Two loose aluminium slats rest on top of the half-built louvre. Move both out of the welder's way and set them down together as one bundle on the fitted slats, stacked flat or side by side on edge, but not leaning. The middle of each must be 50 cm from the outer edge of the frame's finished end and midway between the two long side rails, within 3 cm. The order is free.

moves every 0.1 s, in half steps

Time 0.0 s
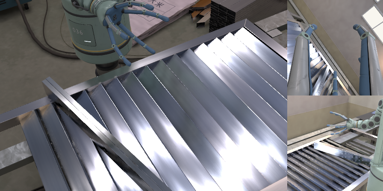C544 R486683505573513433432508427182t500400692i595469692m559581692r441581692l405469692e409627573

hold
Ri504499499l496499499
Ri515495493l485495493
Ri527491486l473491486
Ri530490483l470490483
Ri525492483l475492483
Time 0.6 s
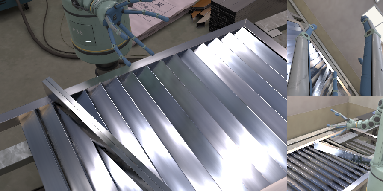C544 R486683505573513433432508427182t500400691i623460678m559581692r441581692l377460678e409627573

Ri515495488l485495488
Ri506498495l494498495
Ri505498495l495498495
hold
R496504499499500504500t500506500m497495500r503495500
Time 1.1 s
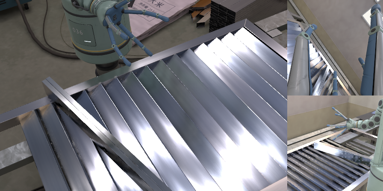C544 R486683505573513433432508427182t500400691i638455666m559581692r441581692l362455666e409627573

R489510499497502511500t500512500m493491500r507491500e495496506
R482516497496502520500t500511500m493491500r507491500e489492512
R475520493494504529500t500508500m494491500r506491500e478492515
R468526493494506535500t500506500m494491500r506491500e483486520
R467530496496506539500t500505500m494491500r506491500e508476520
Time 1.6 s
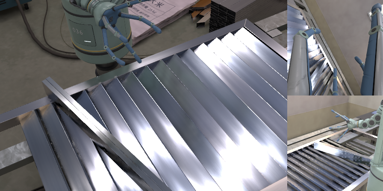C544 R480688504567524430430491429153t500416692i638455665m548566692r452566692l362455665e406625576

R467532496498506540500t500506500m494491500r506491500
R467530494499506538500t500507500m494491500r506491500
R464536492504508539500t500508500m494491500r506491500
R464538492508508537500t500508500m493491500r507491500
R464538492511510536500t500509500m493491500r507491500
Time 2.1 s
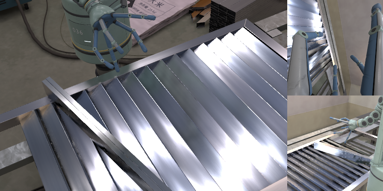C544 R470699502552545427434467433121t500428692i638455665m538552692r462552692l362455665e416617580

R462540491515512535500t500509500m494492500r506492500
R461544489521514533500t500509500m497496500r503496500
R460546487524514528500t500509500m498498500r502498500
R458550488528514523500t500509500
R457554488531516520500t500502499i499500501m496495499r504495499l501500501
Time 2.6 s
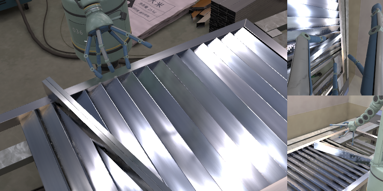C544 R458713500529569434437462432098t500443692i638455665m532544692r468544692l362455665e426614578

R455560485533516517500t500516498i493502506m489485498r511485498l507502506
R452568486535514512500t500504500i499500500m499498500r501498500l501500500
R447574483535512504500t500499501i502499498m504506501r496506501l498499498
R442582481535512497500t500493501
R442586483531512490500m503504500r497504500
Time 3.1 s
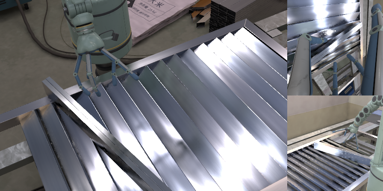C544 R444732497518588456431480430092t500447692i638455665m531542692r469542692l362455665e417623562

R441588485527510485500
R448576489518508484500
R461560489510508486500
R477536495506506492500
R491516499
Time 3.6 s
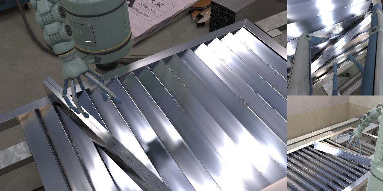C544 R433750495527591470425500434095t500446692i638455665m532544692r468544692l362455665e401642556

hold
hold
hold
hold
R499502496t500501500
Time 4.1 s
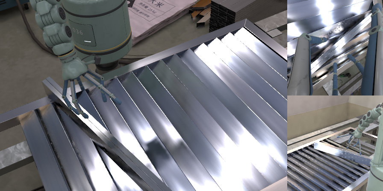C544 R433750495527591470425500434095t500446692i638455665m532544692r468544692l362455665e401642555

R500520487t500505500m497496500r503496500
R502540479
R507562470t500505500m497496500r503496500e533548465
R506574465t500505500m497496500r503496500e541558458
R509576470t500505500m497496500r503496500e541560464
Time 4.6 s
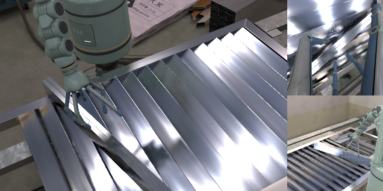C544 R434762489527591470425501434082t500453692i638455665m528539692r472539692l362455665e408652549

R510568478t500505500m497496500r503496500e535556470
R508556487t500505500m497496500r503496500e526544477
R510542491t500505500m497496500r503496500
R506522494t500506500m497496500r503496500
R501506497t500506500m497496500r503496500
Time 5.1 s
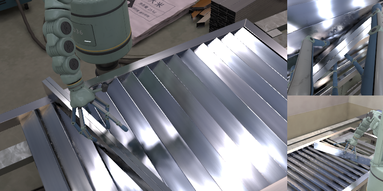C544 R436775485527591470425500434066t500462692i638455665m523532692r477532692l362455665e415663543

Rt500506500m497496500r503496500
Rt500506500m497496500r503496500
Rt500506500m497496500r503496500
Rt500506500m497496500r503496500
Rt500506500m497496500r503496500
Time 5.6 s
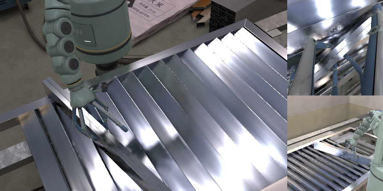C544 R436775485527591469425500434048t500472692i638455665m519526692r481526692l362455665e415663543

Rt500506500m497496500r503496500
Rt500501500m497495500r503495500
Rt500506498i499500501m497496499r503496499l501500501
Rt500519493i494502506m491487495r509487495l506502506
Rt500533485i491503508m484477489r516477489l509503508
Rt500542479i491503508m479470485r521471485l509503508
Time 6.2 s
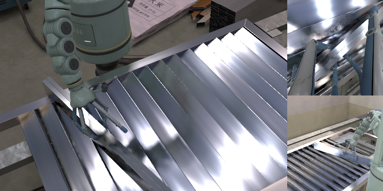C544 R436775485527591470425500434040t500476691i633457671m516522691r484522691l367457671e415663543

Ri491503507l509503507
Ri491503507m480472486r520472486l509503507
Rt500541480i491503507l509503507
Ri491503506l509503506
Ri496501503m481472486r519472486l505501503
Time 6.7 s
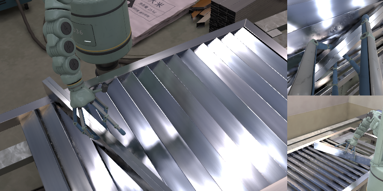C544 R436775485527591470425500434039t500476691i619461682m516522691r484522691l380461681e415663543

Rm481472486r519472486
Ri499500501m481472486r519472486l504501502
Ri501500499m481472486r519472486l505502503
Rm481472486r519472486l505502503
Ri502499499m481472486r519472486l505502503
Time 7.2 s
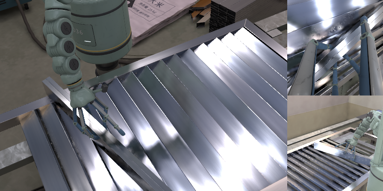C544 R436775485527591470425500434039t500476691i618462682m516522691r484522691l387463685e415663543

R502490499i497501502m481472486r519472486
R504476501m481472486r519472486l504501502
R506456500i498501501m481472486r519471486
R508442504i499500500m482472486r519471486l503501501
R508442504i498501501m482471486r519471486l503501501
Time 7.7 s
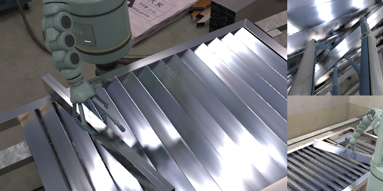C544 R437768485527591469425500434039t500476691i615463684m516522691r484522691l391465687e413657544

R508450504i496501502m482471486r518471486l504501501
R504460499i495502502m482471486r518471486l505502502
R501480502i496501502m482471486r518471486
Ri495502502m482471486r518471486
Ri495502502m482471486r518471486
